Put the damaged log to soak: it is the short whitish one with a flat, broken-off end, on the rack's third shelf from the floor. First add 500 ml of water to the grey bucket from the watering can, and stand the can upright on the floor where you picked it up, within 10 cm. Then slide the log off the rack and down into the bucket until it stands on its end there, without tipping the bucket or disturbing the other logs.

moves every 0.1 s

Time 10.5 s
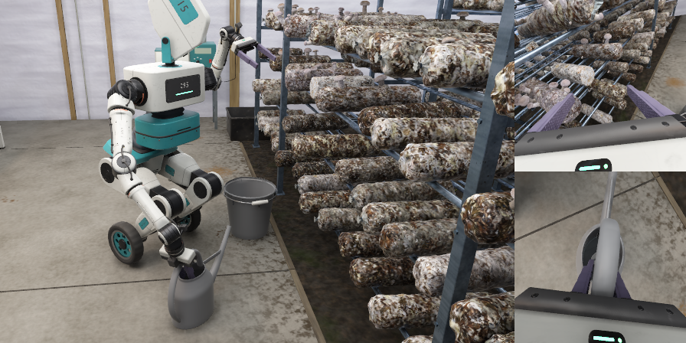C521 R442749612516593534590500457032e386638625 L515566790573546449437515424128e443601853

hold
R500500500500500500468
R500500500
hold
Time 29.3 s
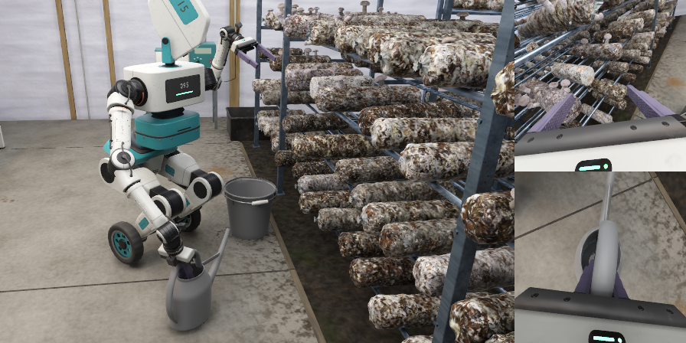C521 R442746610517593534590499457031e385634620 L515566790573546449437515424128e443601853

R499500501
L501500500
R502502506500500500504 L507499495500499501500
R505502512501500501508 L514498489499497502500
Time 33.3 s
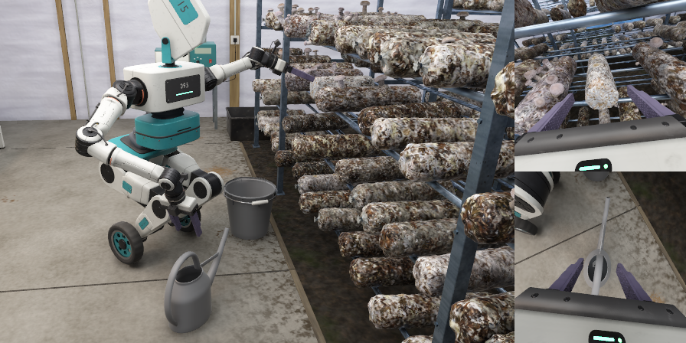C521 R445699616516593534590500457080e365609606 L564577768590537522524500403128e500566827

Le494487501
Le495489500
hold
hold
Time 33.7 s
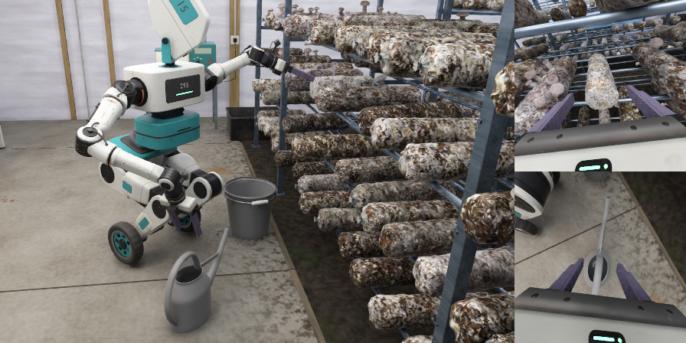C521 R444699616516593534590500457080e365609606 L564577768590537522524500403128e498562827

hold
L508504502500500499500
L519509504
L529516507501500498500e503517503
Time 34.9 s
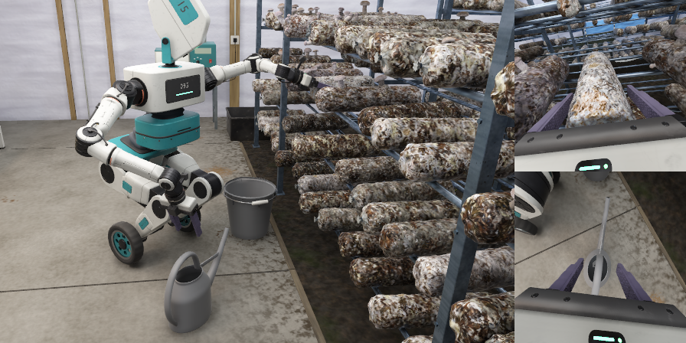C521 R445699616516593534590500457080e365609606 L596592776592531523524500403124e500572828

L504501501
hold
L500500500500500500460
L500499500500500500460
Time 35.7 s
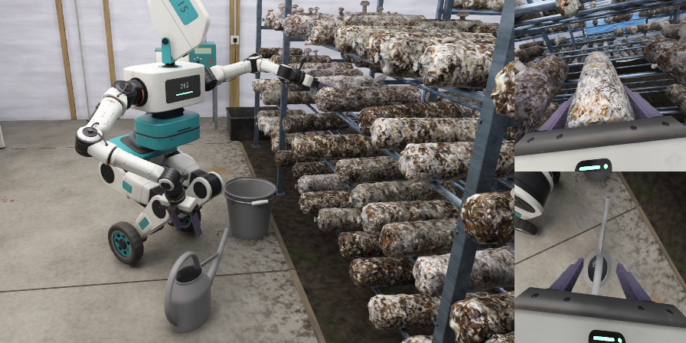C521 R444699616516593534590500457080e365609606 L597592776592531523525500403103e501572828

hold
hold
hold
hold
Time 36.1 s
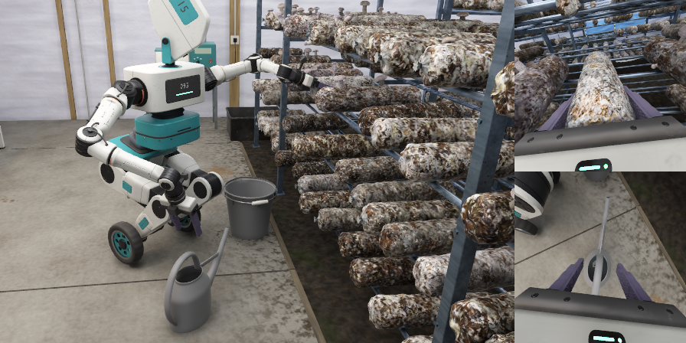C521 R444699616516593534590500457080e365609606 L597592776592531523525500403103e501572828

L495498498
L489497497
L484493496500501500500
L477490494500500500500
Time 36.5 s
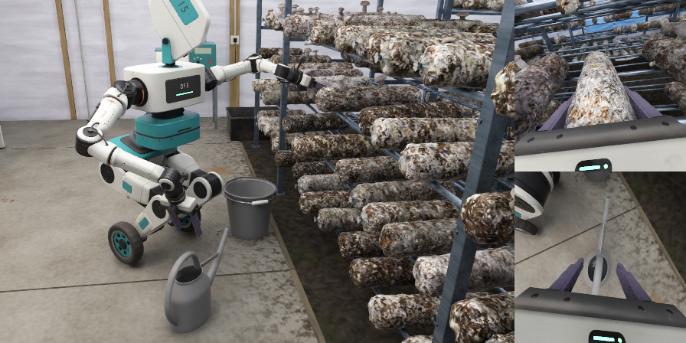C521 R445699616516593534590500457080e365609606 L593593775591533523524500403103e500573828

L470485491500500501500
L466482489499499500500
L463479488499498501500
L463480488499498502500
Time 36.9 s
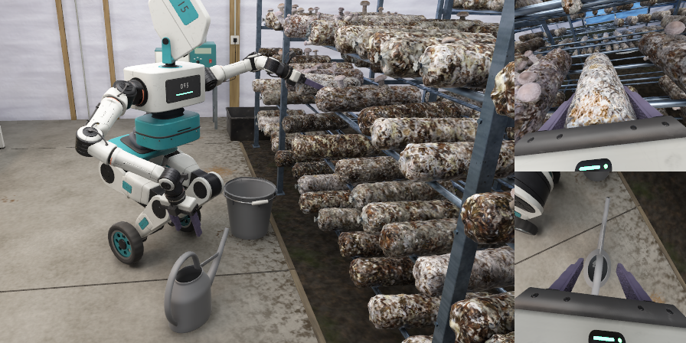C521 R445699616516593534590500457080e365609606 L578589771588541524526501404103e501569827

L464480487498498502500
L464481487498497503500
L464479486498497505500
L464477485497496506500e502470481
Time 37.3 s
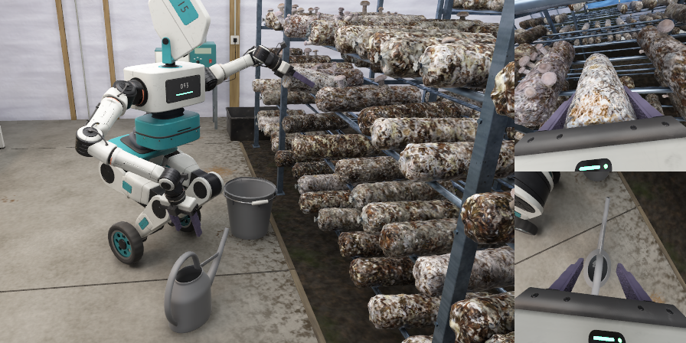C521 R445699616516593534590500457080e365609606 L562583765581552526531500405103e502561821

L465476484496494507500e497462479
L465475483496494508500e493460478
L464477482496495508500e490463480
L463481480496498510500e487466483
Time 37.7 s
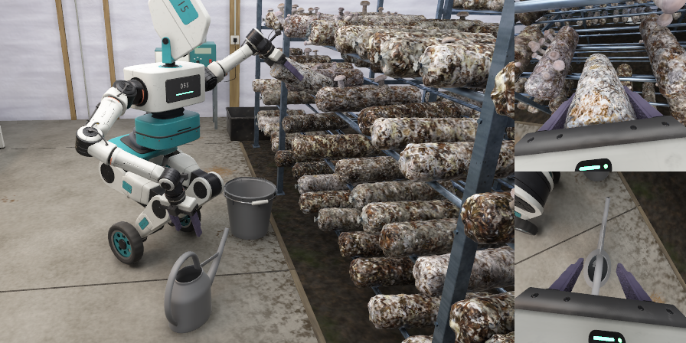C521 R444699616516593534590500457080e365609606 L546575757569566529539500408103e500545812

L467489477495503510500e487475491
L472496475493508508500e492488497
L476500474493511507500e497497501
L477502474493512507500e500500501
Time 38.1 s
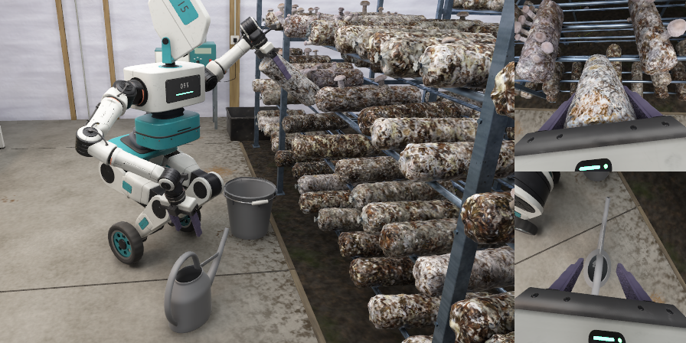C521 R444699616516593534590500457080e365609606 L533575747558580514529496404103e497539810

L477503475493512507500e501501501
L477504476494512507500e501502501
L476507479495512508500e502504501
L475509482496512509500e503505502
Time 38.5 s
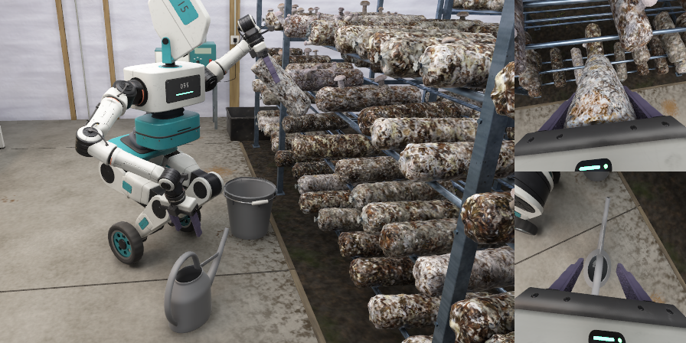C521 R444699616516593534590500457080e365609606 L523579736546589496512489401103e498541810

L475511486497512509500e503506503
L474513489498512509500e503507503
L474515492500512510500e504507503
L476517495501512510500e505509503
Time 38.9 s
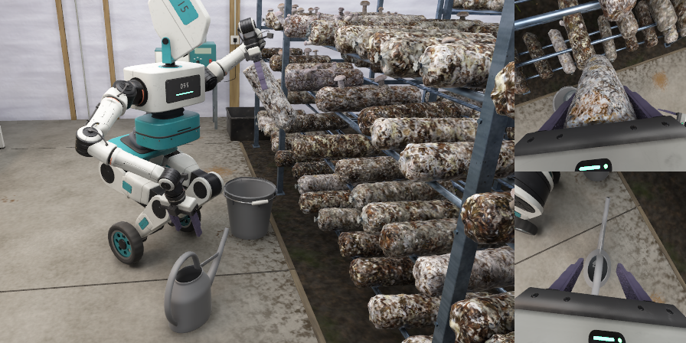C521 R445699616516593534590500457080e365609606 L513585731531594487497487401103e500545811

L479522501502512509500e505512505
L482528507504512509500e505514508
L487532513505512509500e505518509
L490535517506513508500e505521511
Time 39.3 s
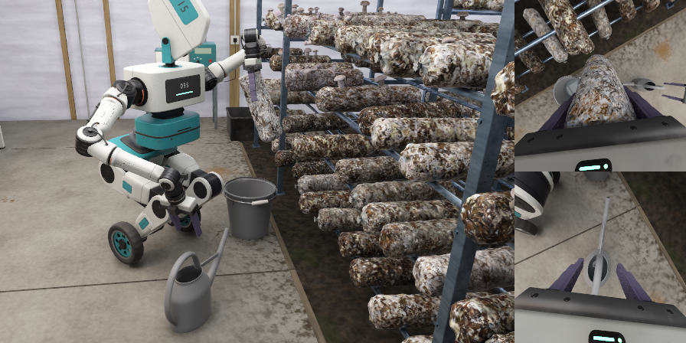C521 R445699616516593534590500457080e365609606 L504600733510599487478490403103e503552814

L492537522506513508500e503523513
L495537525506512508500e501523514
L498538527507511508500e500523515
L499537528507511508500e499523514
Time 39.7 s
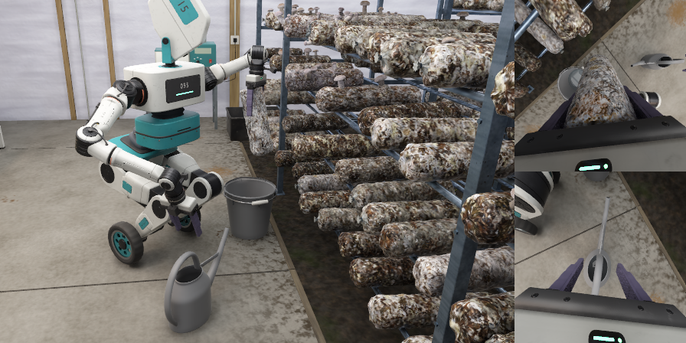C521 R445699616516593534590500457080e365609606 L502619744494600497460495408103e504563820

L499536529506511507500e497523514
L500536530506511507500
L501535530506511507500
L501535531507510507500
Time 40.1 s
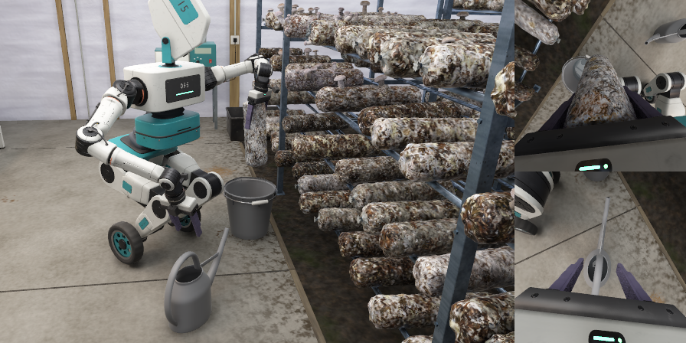C521 R444699616516593534590500457080e365609606 L502637757483598508445497416103e502573826

L501534531507510507500
L502535531507510507500
L502535530508510507500
L501534529508510507500
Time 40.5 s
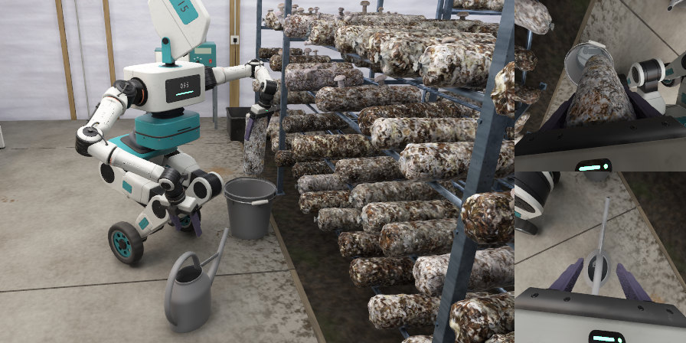C521 R444699616516593534590500457080e365609606 L502652769475595520435499424103e501579828

L501529524507509506500
L501524520506508504500
L501517515505506503500
L501510510504504503500
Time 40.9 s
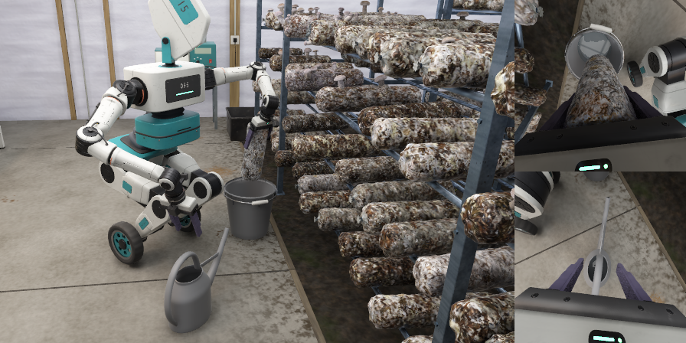C521 R444699616516593534590500457080e365609606 L502667781471590534425500434103e503581826

L501503504
hold
hold
hold
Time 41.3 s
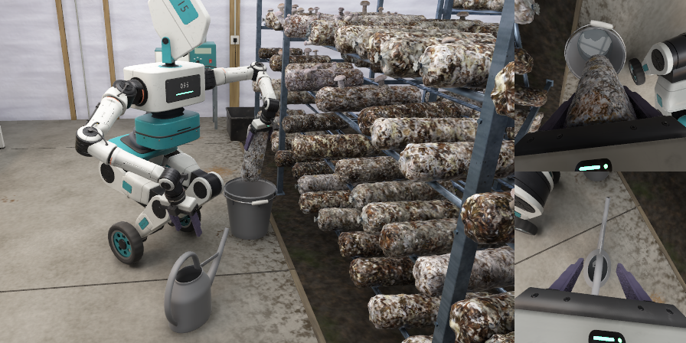C521 R445699616516593534590500457080e365609606 L503669782470589535423500436103e504582825

hold
hold
L501507500
L501519500499500499500
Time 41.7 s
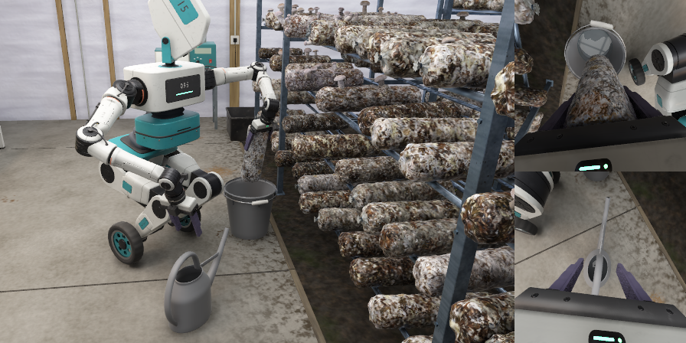C521 R444699616516593534590500457080e365609606 L503669782470589535424500436103e504582825

Re499500500 L501531500498500498500e501512499
L502539500497499497500e502513497
L503543500497499498500e502513497
L503541499497499498500e505514492
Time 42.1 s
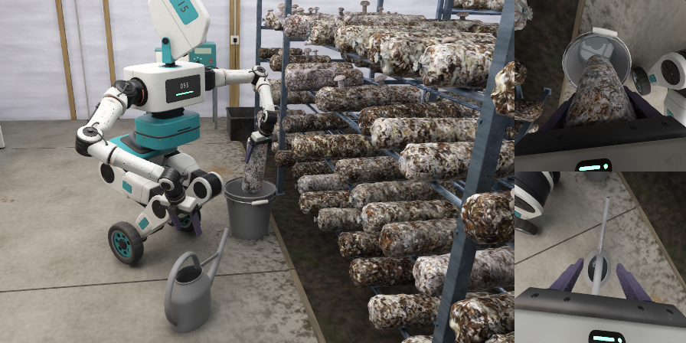C521 R444699616516593534590500457080e365609606 L503689782474592530424500435103e505588824

L502539499498500498500e508511487
L502537499499500499500
L502536498
L502536498500500500500
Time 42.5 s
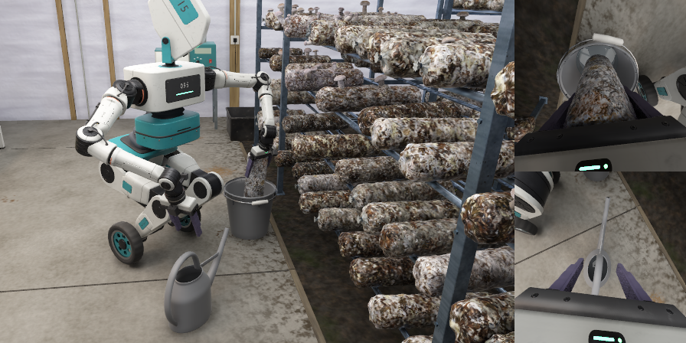C521 R445699616516593534590500457080e365609606 L504708782475593528425500434103e509594816

L502535497
L502535498500500499500
L502534498
L502533498
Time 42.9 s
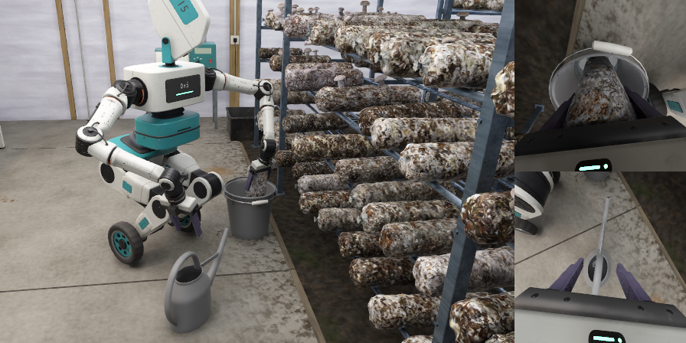C521 R445699616516593534590500457080e365609606 L505726781476593528425500434103e512603807

L502529497
L502525498e500516484
L501521499e500513486
L501518499e499513489
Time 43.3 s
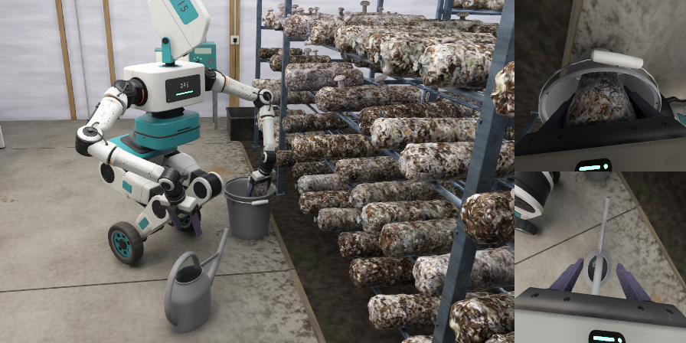C521 R444699616516593534590500457080e365609606 L505739780476593528425500434103e512612800

L501513499e498510493
L501509499499500499500e499506495
L501504500
hold
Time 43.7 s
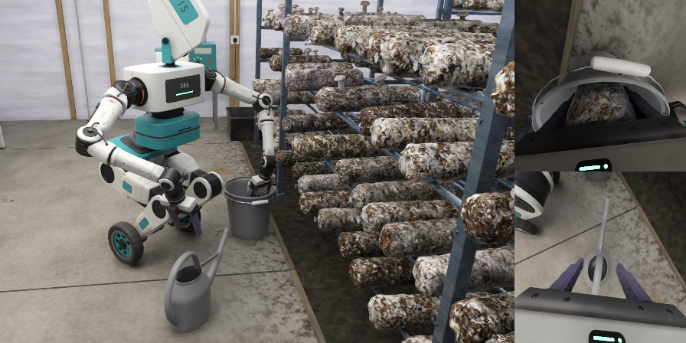C521 R445699616516593534590500457080e365609606 L505744780477593527425500434103e511615797

hold
L501498500
L501501500500500500518
hold
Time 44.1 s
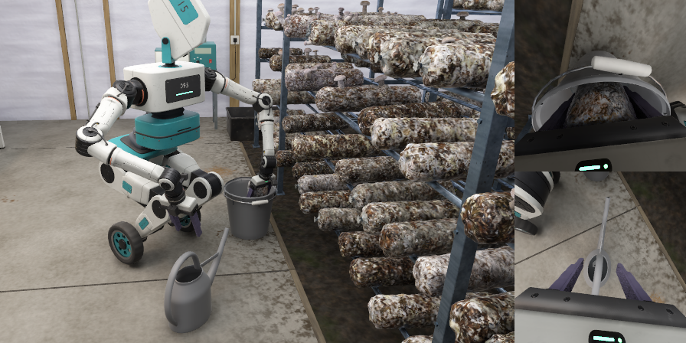C521 R444699616516593534590500457080e365609606 L506745780477593527425500434103e511616797

L499499500
hold
hold
hold
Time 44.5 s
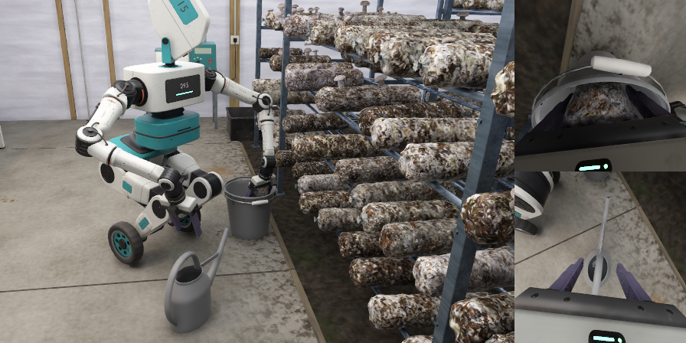C521 R444699616516593534590500457080e365609606 L505744780477593527425500434121e511616797

L500498500
L500490500
L501481499
L501469499
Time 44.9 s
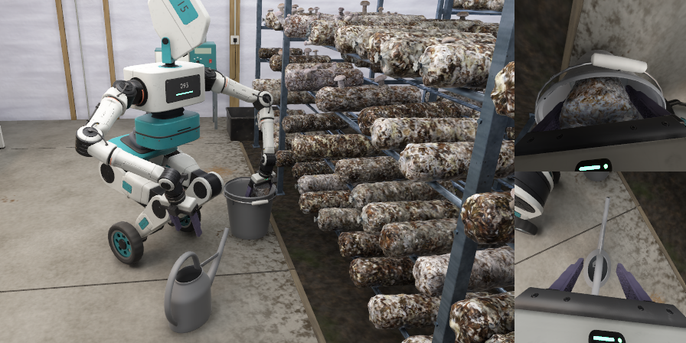C521 R444699616516593534590500457080e365609606 L506740780477593527425500434121e512612799

L501460499
L501457499e497477527
L500457499
L500456500
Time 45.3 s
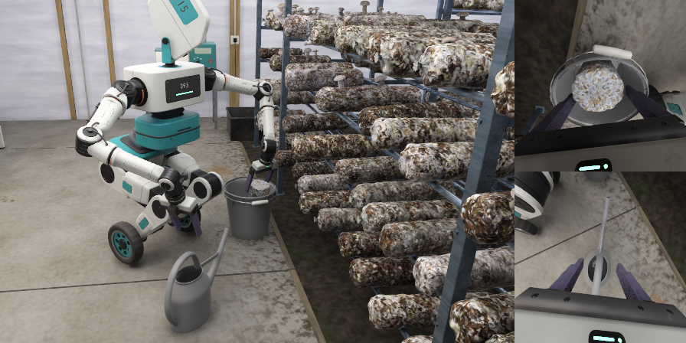C521 R444699616516593534590500457080e365609606 L506722780477594527425500434121e511602810

L498456500500500501503
L491458500
L486461499500500500506
L484467499
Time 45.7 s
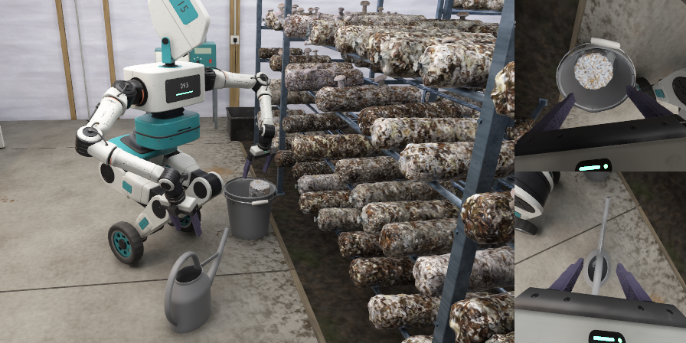C521 R444699616516593534590500457080e365609606 L503703779477594526424500435127e507594820

L485473499501500501500
L488480499
L491486499
L495493499
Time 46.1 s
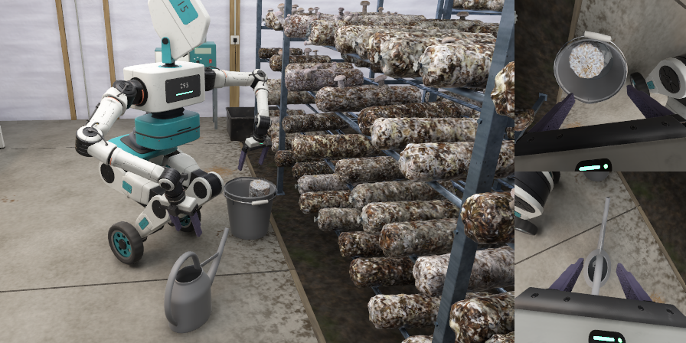C521 R444699616516593534590500457080e365609606 L498694779477594527424500435127e504591824

hold
hold
hold
hold
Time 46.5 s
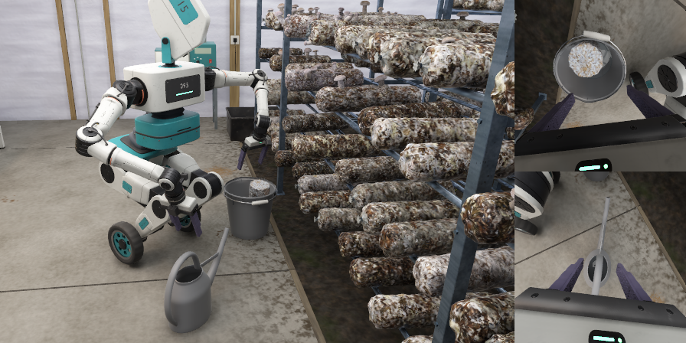C521 R444699616516593534590500457080e365609606 L497693779477593527424500435127e504591824

hold
hold
hold
hold
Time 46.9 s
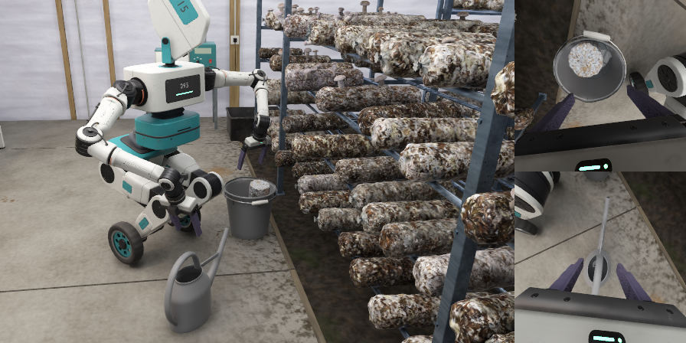C521 R444699616516593534590500457080e365609606 L497693779476593527424500435127e504591824

hold
hold
hold
hold
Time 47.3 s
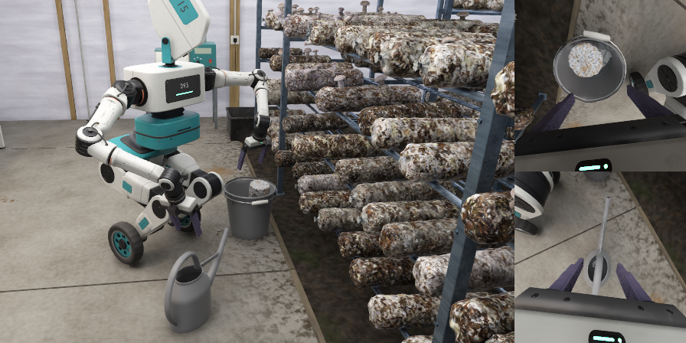C521 R444699616516593534590500457080e365609606 L497693779476593527424500435127e504591824

hold
hold
hold
hold
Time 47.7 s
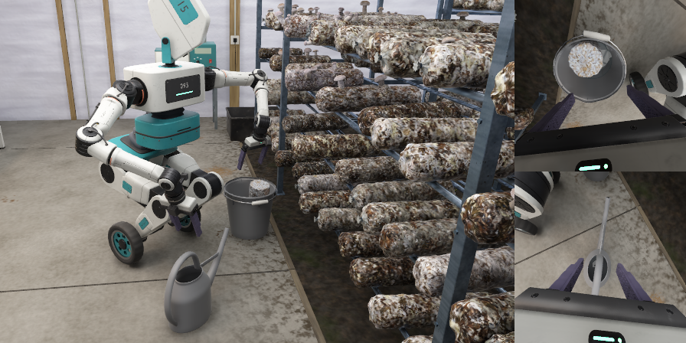C521 R444699616516593534590500457080e365609606 L497693779476593527424500435127e504591824

done
